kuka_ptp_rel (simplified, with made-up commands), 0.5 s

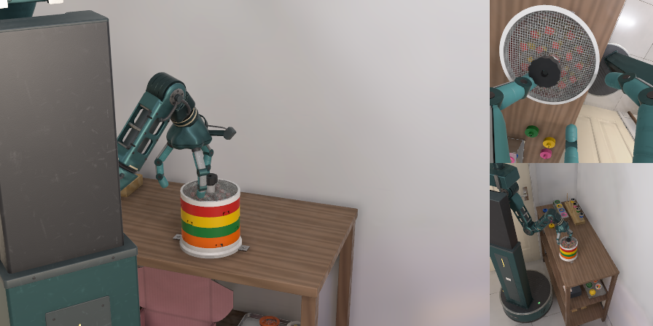R joints 89 14 129 17 -105 165, 118 -365 170, 0 0 -100, -44 90 0, 98, tips 0 -56 153, 50 29 152, -50 29 152. Torso joints 749. Base. Camera -1288 317 830, 80 -47 -37, -51 -86 0

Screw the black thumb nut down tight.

PTP_REL {A1 -0.02, A2 1.82, A3 -2.82, A4 -0.22, A5 1.04, A6 -0.44}
GRIP(101.1)
SET_thumb({thumb_x 0.0, thumb_y 2.6, thumb_z -0.5})
SET_base({forward 0.3, left 0.0, turn_left -0.08})
